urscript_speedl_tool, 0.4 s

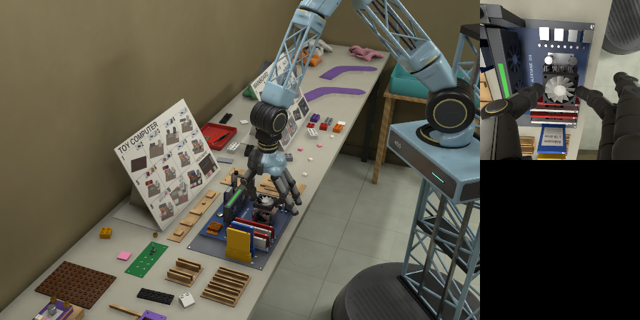R 92 924 1360, 0 100 0, 92 0 -39, 54, tips 0 -40 176, 30 98 176, 0 37 178, -30 105 172. Camera 1015, 1 50 87, 100 -1 0

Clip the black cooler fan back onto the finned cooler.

speedl(in_tool([0.010, 0.000, 0.005, 0.00, 0.00, 0.00]), a=5)
rq_move(189)
set_thumb([0.000, 0.000, 0.000])
set_index([0.000, 0.000, 0.000])
set_middle([0.000, 0.000, 0.000])
set_ring([0.000, 0.000, 0.000])
